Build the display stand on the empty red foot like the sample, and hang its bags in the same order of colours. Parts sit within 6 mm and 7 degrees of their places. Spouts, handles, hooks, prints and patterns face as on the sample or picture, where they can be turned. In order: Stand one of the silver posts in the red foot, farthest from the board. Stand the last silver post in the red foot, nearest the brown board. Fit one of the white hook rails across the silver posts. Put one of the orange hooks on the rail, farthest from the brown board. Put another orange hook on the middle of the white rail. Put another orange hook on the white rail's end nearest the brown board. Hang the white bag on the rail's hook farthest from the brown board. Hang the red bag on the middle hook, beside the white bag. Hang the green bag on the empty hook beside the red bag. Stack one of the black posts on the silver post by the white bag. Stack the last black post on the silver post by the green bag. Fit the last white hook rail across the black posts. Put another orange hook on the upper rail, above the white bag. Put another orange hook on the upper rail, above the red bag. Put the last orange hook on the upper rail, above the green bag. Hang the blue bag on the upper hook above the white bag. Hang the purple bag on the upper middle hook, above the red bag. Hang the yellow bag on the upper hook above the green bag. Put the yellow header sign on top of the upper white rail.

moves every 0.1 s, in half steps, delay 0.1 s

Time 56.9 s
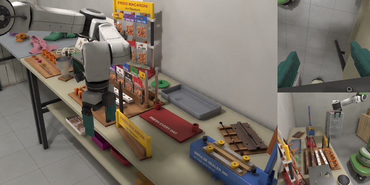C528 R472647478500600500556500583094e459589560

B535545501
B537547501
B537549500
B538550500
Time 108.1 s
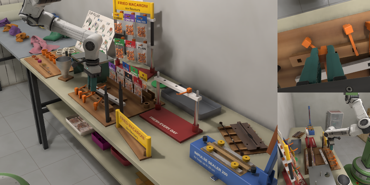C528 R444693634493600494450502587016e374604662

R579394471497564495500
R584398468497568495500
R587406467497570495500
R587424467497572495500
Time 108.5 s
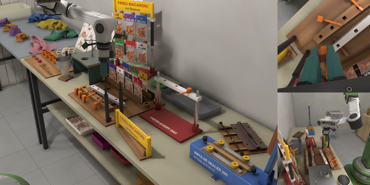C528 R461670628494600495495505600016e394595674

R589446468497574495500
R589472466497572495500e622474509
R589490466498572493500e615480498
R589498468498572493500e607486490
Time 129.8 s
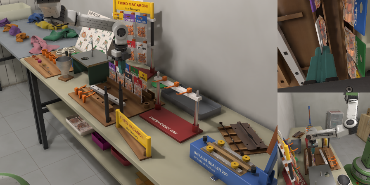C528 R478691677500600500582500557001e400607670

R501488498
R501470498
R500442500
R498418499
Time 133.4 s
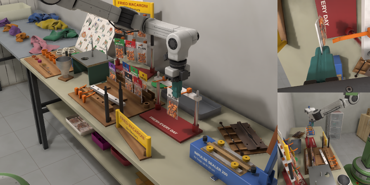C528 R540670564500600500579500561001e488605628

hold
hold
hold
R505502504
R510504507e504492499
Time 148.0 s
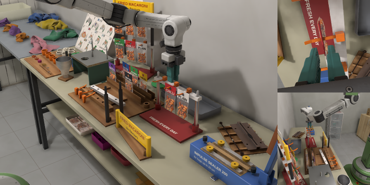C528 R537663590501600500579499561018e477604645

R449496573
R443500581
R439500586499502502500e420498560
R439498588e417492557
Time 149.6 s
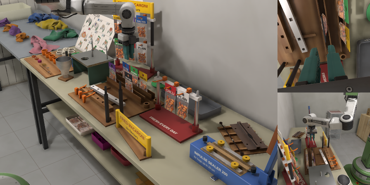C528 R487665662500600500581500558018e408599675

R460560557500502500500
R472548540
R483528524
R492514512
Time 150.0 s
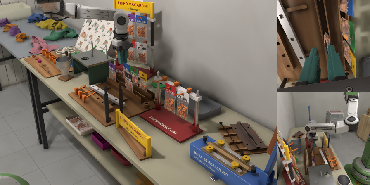C528 R480676673500600500582500557018e399601673

R496506505
hold
hold
R510498501
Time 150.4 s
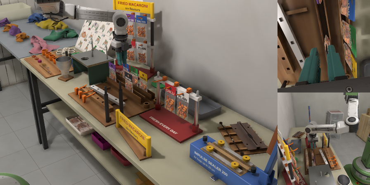C528 R479678674500600500582500557018e398602672

R522498502
R540500506
R554500509
R562504510
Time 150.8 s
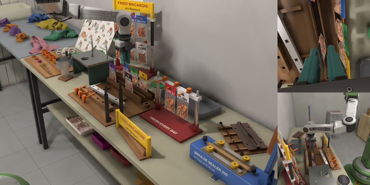C528 R485678675500600500582500557018e403602673

R560510509
R546526505
R530540505
R514548502
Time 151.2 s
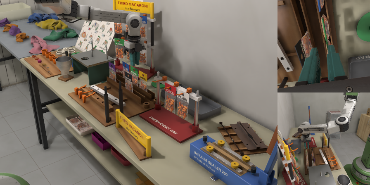C528 R496682677499600500582501557018e415604673

R504548501e509516490
R500536500
R500522500
hold
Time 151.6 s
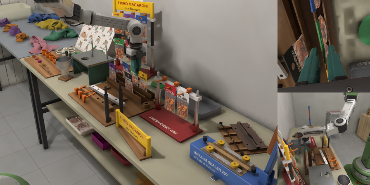C528 R497690677500600500582500557018e418608671

hold
R500500500
R500500500501500498497
hold
hold
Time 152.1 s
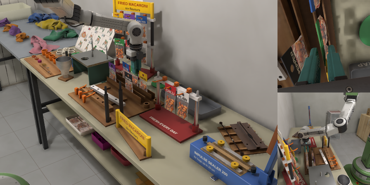C528 R497691677500600500582500557018e418608670

R498500499500500500497
R498500499500500500497
hold
R500498500500500500497
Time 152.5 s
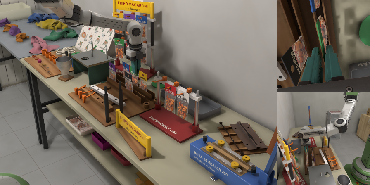C528 R497691677500600500582500557012e418609670

hold
R500498500500500500497
hold
hold
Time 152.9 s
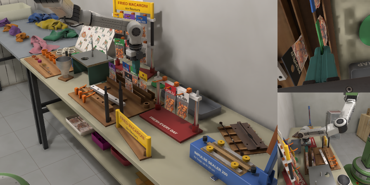C528 R497691677500600500582500557002e418608670

R500500500
R500500500500500500497
hold
hold
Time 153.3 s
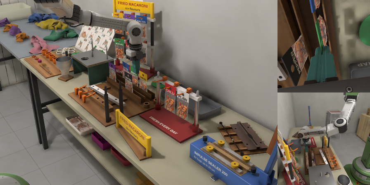C528 R497691677500600500582500557001e418608670

R500486500
R500468500
R500440500
R500414500
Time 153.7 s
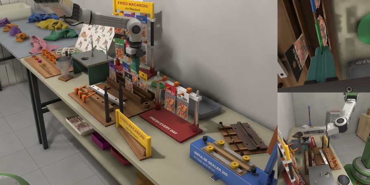C528 R497687677500600500582500557001e417607671

R500396500e490446526
R499388498
R500386492
R501392482
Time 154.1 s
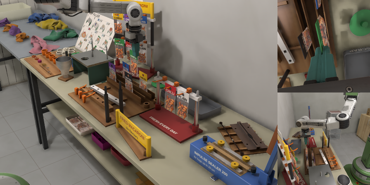C528 R497664677501600500582499557001e415597676

R503412461
R505434441499498502500
R505464418e520488504
R506484402e527500500
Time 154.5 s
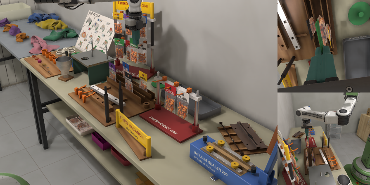C528 R498647667500600500581500558001e416590679

R507496390e537512494
R508500386500498500500e545518490
R508502386e551520488
R508500386e558520486
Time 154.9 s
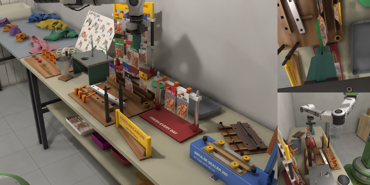C528 R500646644500600501581499559001e423591678

R509500384e566522482
R509502384498498499500e572522475
R512518389
R516534396
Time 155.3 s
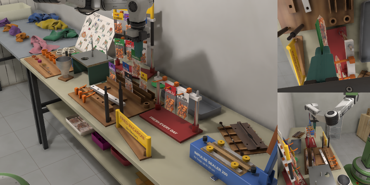C528 R502647619501600500580499560001e437596674

R529554408
R541568424500498500500
R551576440
R553572455
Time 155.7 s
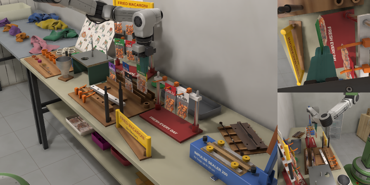C528 R509660601500600500580500560001e452604664

R543554473
R526532489
R513514498
R506506500
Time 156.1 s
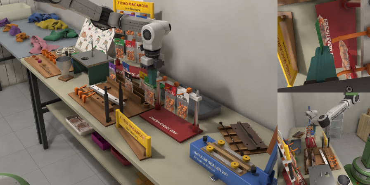C528 R516670596500600500580500560001e459609656

hold
hold
R500500500500498500500
hold
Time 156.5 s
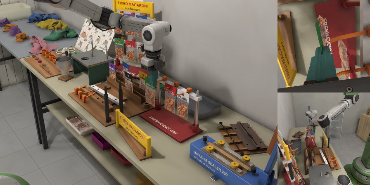C528 R517670596500600500580500560001e460610656

hold
R503498503
R508500509
R513502512e505490504
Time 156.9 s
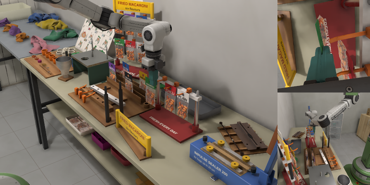C528 R517670596500600500579500561001e460610656

R517502513
R519504514
R519508514
R517508513
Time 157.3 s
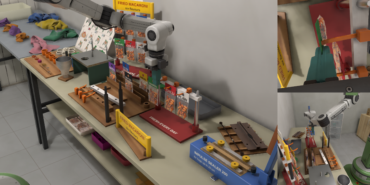C528 R521671599500600500579500561001e461608656

R517506513
R517504513
R517504513
R514506510
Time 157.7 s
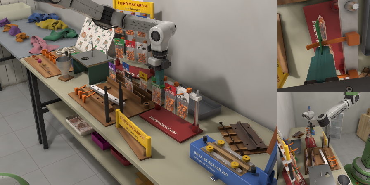C528 R525673602500600500579500561001e462608655

R510506507
R505502504
hold
hold
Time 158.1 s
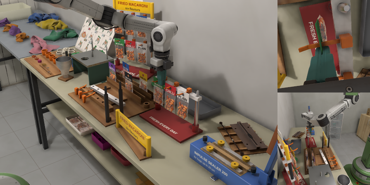C528 R527674603500600500579500561001e462608655

R500500500500500500510
R500500500500500500509
hold
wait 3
R500498500
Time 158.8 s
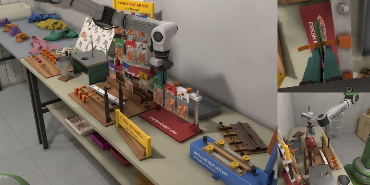C528 R527674603500600500579500561010e462608655

R500488500
R500474500
R498454499
R492444500500496500526
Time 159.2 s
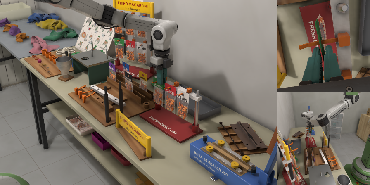C528 R527671603500600500579500561010e463607656

R474452503500484500500
R455468504500474500500e473496521
R436484506500468500500
R421496508499464502500
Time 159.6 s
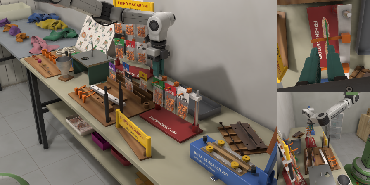C528 R522662604501600500572499569021e460605659

R410500509499464502500
R408500508500464500500
R407500510500464500500e419518520
R408502508499464502500e429494527
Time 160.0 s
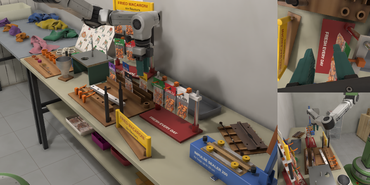C528 R504661606501600500552499586036e444610664

R412510508499464502500e429494523
R421520508499464502500e422512510
R438528507500464500500
R457530504500466500500
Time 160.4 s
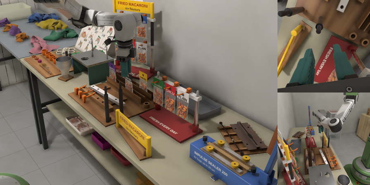C528 R485663608501600500527500596036e428611668

R479520502499474502500
R493508502499482502500
R499502502502490501500
R500500500502496501500
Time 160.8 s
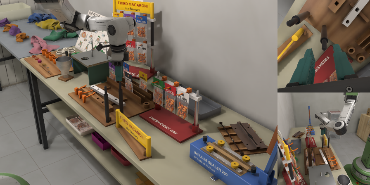C528 R479668608500600500507500600036e419616666

hold
hold
hold
R500508500
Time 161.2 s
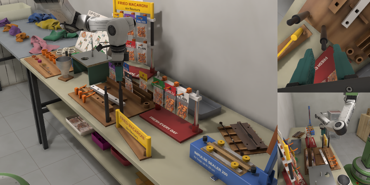C528 R479668608500600500505500600036e420616665

R500518500
R500534500
R500550500498500499500
R500562500
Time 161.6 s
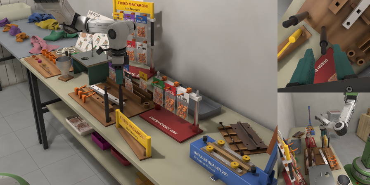C528 R479673608500600500505500600036e419617665

R500568500
R501564498
R501556498
R500540500
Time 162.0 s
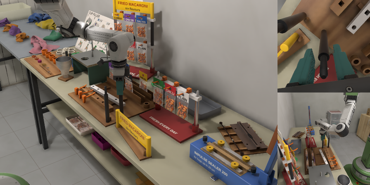C528 R479687608500600500505500600036e416621662

R499526502
hold
hold
R501498498
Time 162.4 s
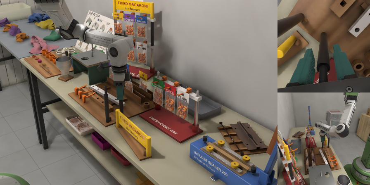C528 R479692608500600500505500600036e415622661

R501500498500500500464
hold
hold
hold
hold
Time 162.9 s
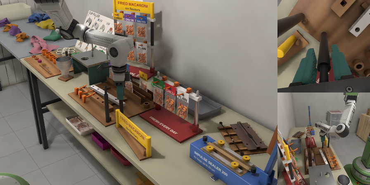C528 R479692608500600500505500600025e416622661

hold
hold
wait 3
R500486500
R500468500
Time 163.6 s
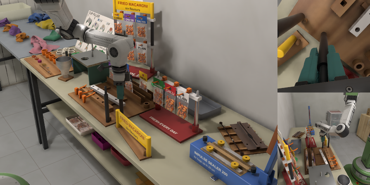C528 R479692608500600500505500600018e416622661

R500440500
R504418499
R517402492
R534398485e566478511
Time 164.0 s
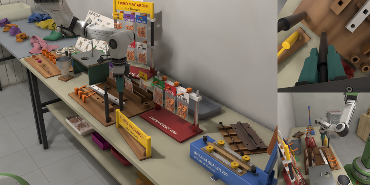C528 R480681608500600500505500600018e417619663

R550402479e600450521
R562408474e622424523
R570414468e627412516
R575418466e618416501
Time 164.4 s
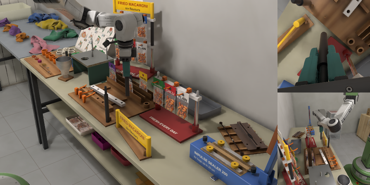C528 R489660604500600500505500600018e436609667

R579422467e605438483
R581430465e597438476
R588444461e594432471
R595460459e590448458
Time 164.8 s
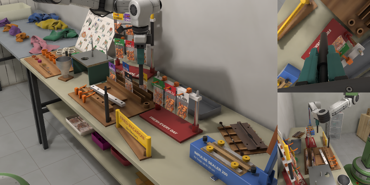C528 R506643597500600500505500600018e460594665

R600480456e583470445
R603494455
R605498456
R605500456
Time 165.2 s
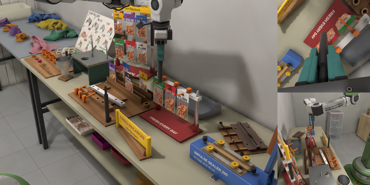C528 R527638588499600500505500600018e478586654

R605502456
R602502457
R590502462e551480427
R576500468
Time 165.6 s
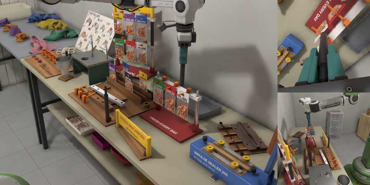C528 R549638578499600499505501600018e492583637

R554500480
R532502491
R515502498
R506500500
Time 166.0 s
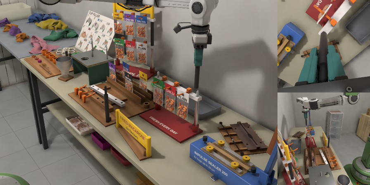C528 R561638573500600499505501600018e498580626

R502500501
hold
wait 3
R498500501
hold
